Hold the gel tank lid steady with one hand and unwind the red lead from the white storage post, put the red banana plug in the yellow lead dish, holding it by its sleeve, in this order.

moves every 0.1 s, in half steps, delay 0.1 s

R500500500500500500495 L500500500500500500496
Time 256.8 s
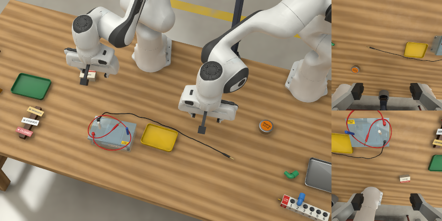C559 R425870513500600500403500523080e492779604 L531865460500600500403500523080e626779524

R492508487500498497500 L485506506497504500500
R481518466498496493486 L465516516494510501486
R469534444498494486500 L444528528490518503500
R460544430496490479485 L428536533485526506486
R456558425495486474500 L413544540478536509500
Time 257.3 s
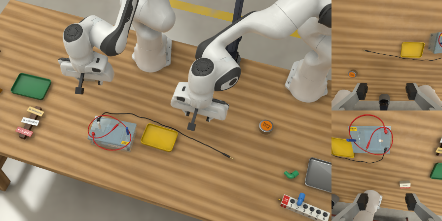C559 R420875503508600499402508519058e484776595 L521869464498600495406500533059e623781523

R456566422496482469485 L406548542476544512484
R460578427495482466500 L404550541475548516500
R464586435497484468492 L407550538474548521484
R470590450498488473500 L410552537476550522500
R479588464497490480500 L409556535479550524486
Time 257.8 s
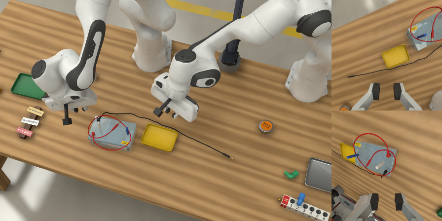C559 R409895484537593500407537503028e458779561 L496883475479595477428500569022e610787521

R488574479497494488500 L408560533482548527500
R496558492 L406566532485546526491
R497534498 L410570527488542526500
L414576521490536523500
R500500500 L422574514494524515500
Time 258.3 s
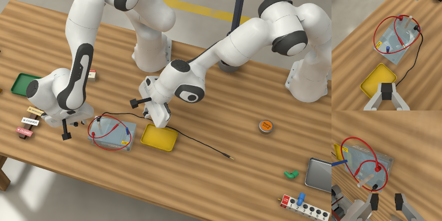C559 R407911480544590501410544499028e447788546 L471900483450584480464500593000e593803514

R500500500 L436568509498510509500
L453556500
L468546496
R500500500 L481530496
hold
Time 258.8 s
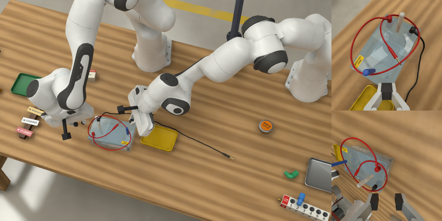C559 R407911480544590500410544499028e447788546 L457916484444581483471500596000e581823511

hold
hold
hold
L500506500
L501516498
L501522498
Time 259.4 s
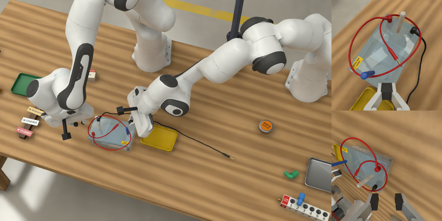C559 R407911480544590500410544499028e447788546 L456918484444581483471500596000e580826511

L501522498
L500516500
L500512500
L500512500
hold
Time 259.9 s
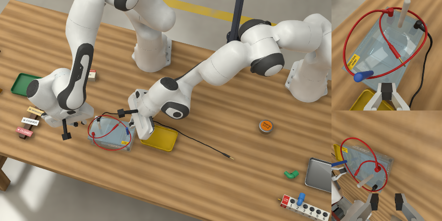C559 R407911480544590501410544499028e447788546 L456921484443581483471500596000e579828511

hold
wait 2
R507514500500502500496
R513530500500502500493
R517538500
R517536500500502500500
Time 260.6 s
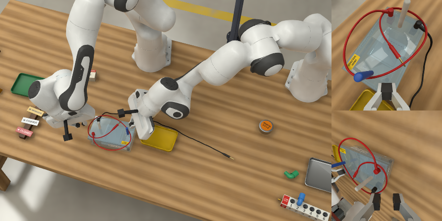C559 R408914480544590500410544500021e447788545 L456921484443581483471500596000e579828511

R517534500
R513528500
R508520499
R507514500
R506508499
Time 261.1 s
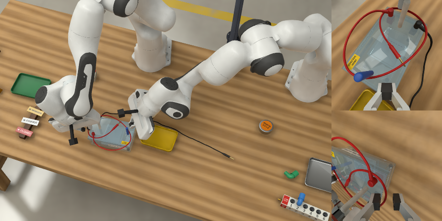C559 R412922480544590500410544501021e446791542 L456921484443581483471500596000e579828511

hold
R500500500
R499500502500500500479
hold
R500500500
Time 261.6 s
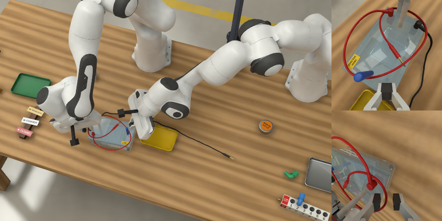C559 R412923480544590500410544501019e446791541 L456921484443581483471500596000e579828511

hold
hold
hold
R500486503500502500500
R504470505503504500500
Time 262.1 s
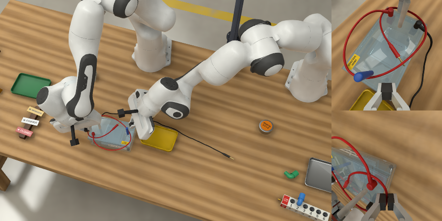C559 R413923480544590500410544501003e446791541 L456921484443581483471500596000e579828511

R506456505504510501500
R513452502510518500500 L500512500
R516450492515532504500
R522458481521542508500
R527466468519542514500
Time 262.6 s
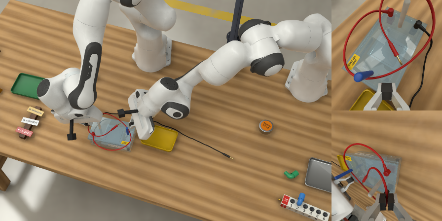C559 R416910479540592500412539529003e453784549 L456921484443581483470500596000e579828511

R528476456515536516500
R525488446510524517500
R524502441504514518500
R522512437502506517500
R518516436501500516500
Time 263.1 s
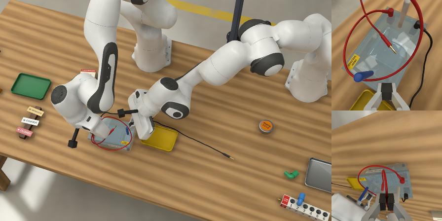C559 R423907466526597500416522550003e457784547 L456921484443581483471500596000e579828511

R514516435498494516500
R514516435495486516500
R514516435495478516500
R514514435495474514500
R516512435496470512500
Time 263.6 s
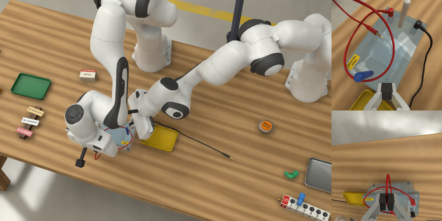C559 R427912446510599501407509536003e459792534 L456921484443581483471500596000e579828511

R518512436496468512500
R516510442497466510500
R513508450498466509500
R510506460498472506500
R509504472498480503500
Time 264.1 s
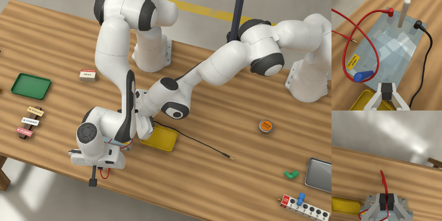C559 R431914432502600501400501508003e460798527 L456921484443581483471500596000e579828511

R505502484499490502500
R502502494499496502500
hold
hold
R485508504
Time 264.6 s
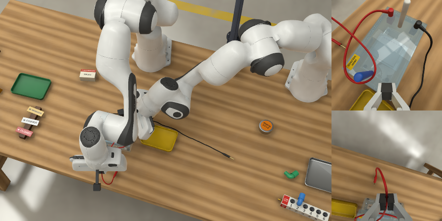C559 R432914429500600500400500501003e460800525 L456921484443581483471500596000e579828511

R467518508
R452530511
R449536514
R453550520
R460556520
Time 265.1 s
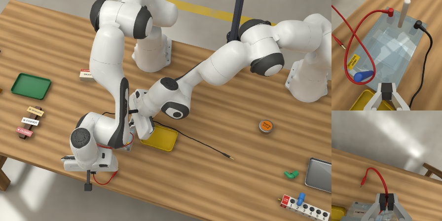C559 R420923432500600500400500501003e455804522 L456921484443581483471500596000e579828511

R473562520
R481558516
R489548512
R494534508
R498518503
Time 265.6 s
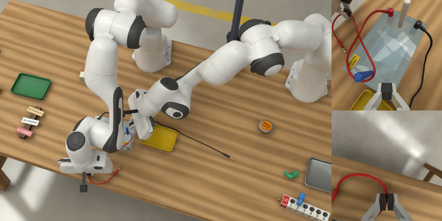C559 R416936436500600500400500501003e451810519 L456921484443581483471500596000e579828511

hold
hold
hold
R500502500500500500512
hold
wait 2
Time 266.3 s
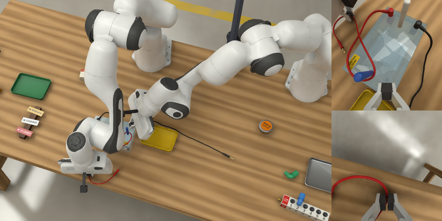C559 R415938436500600500400500501010e451811518 L456921484443581483471500596000e579828511

hold
hold
R500500500500500500510
hold
hold
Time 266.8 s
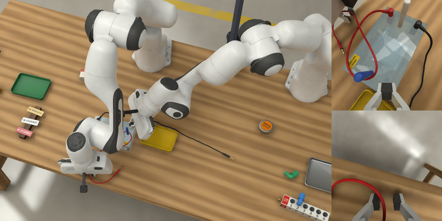C559 R415938436500600500400500501025e451811518 L456921484443581483471500596000e579828511

hold
R500488500500500500504
R500468500
R501454498500486500500
R503452500498460499500
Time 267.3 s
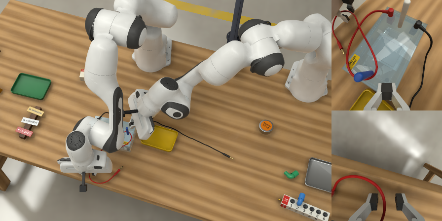C559 R415935436500600500400500501029e451809519 L456921484443581483471500596000e579828511

R507460500496442499500
R508466499494436498500
R514470498495434496500
R514472498495434496500
R520478497495436496500
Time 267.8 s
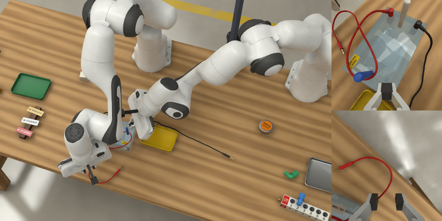C559 R418924436502600496413500450029e449802526 L456921484443581483471500596000e579828511

R518482499496436495500
R521484498496436495500
R521486498496436495500
R524488498498436493500
R524490498499436494500
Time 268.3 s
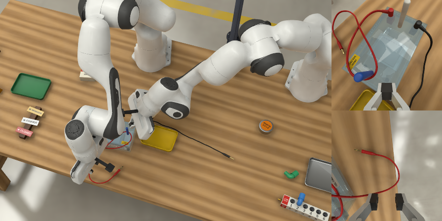C559 R424919436508600496461500408029e445800530 L456921484443581483471500596000e579828511

R526492499499436494503
R526494499500436493500
R526498499500436493500
R530500497502436494500
R528502496502436494500
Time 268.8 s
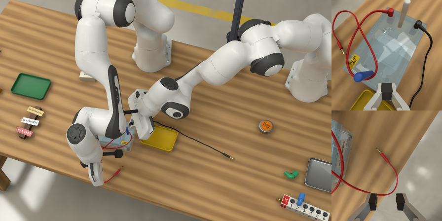C559 R431917435514599503524500403032e442801531 L456921484443581483471500596000e579828511

R531508498504436495500
R530516500504438495500
R526522499504444495500
R514522498502462497500
R507512498501484498500
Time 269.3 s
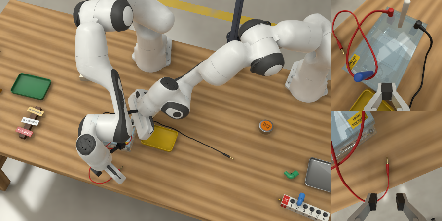C559 R439921435513598516578500437032e439807527 L456921484443581483471500596000e579828511

R501502498
hold
hold
R505518504501502498497
R507536508505506496496
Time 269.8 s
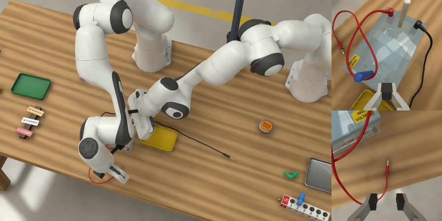C559 R439922435513598516580500440032e439807527 L456921484443581483471500596000e579828511

R509552512506506495500
R508550509505506496500
R508548509
R507540508
R505528506
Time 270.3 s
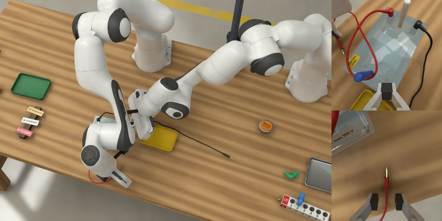C559 R442935437516597520577500436028e438813523 L456921484443581483471500596000e579828511

R505520504
R502510501
hold
hold
R500500500500500500472
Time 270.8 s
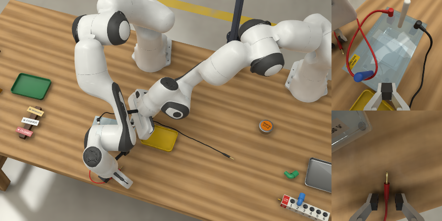C559 R442938438516597520577500436028e437815522 L456921484443581483471500596000e579828511

hold
hold
hold
hold
hold
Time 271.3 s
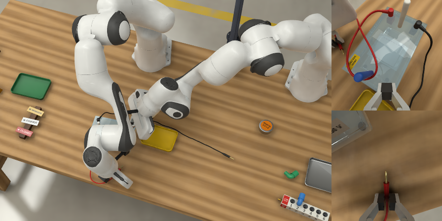C559 R442938438516597520577500436008e437815522 L456921484443581483471500596000e579828511

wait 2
R498482499
R495460496
R492440494498504503500
R490430500494510508500
R484416511485526516500
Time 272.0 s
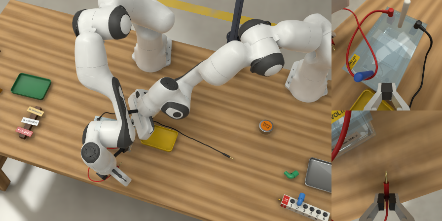C559 R441929437515597518575501434008e438811525 L456921484443581483471500596000e579828511

R480408523479542524500
R482404534482552524500
R483404542488558516500
R482408547494564508500
R483412550500566503500
